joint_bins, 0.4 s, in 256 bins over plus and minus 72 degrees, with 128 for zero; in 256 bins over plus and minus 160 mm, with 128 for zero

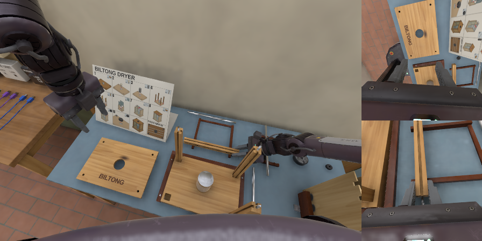R joints 66 65 -121 82 -6 31 -135, 441 -286 29, 23 67 -71, 95 -32 0, 24. L joints 139 48 -126 120 -77 28 -150, 415 219 373, -1 0 -100, 82 -57 -1, 59. Torso joints 761. Base. Head -4 54. Camera 128 -6 742, 58 -4 -81, -7 -100 0

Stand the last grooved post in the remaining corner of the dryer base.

132 131 128 132 125 127 127 0 128 128 128 128 128 128 128 136 128 128 128 128 128 128
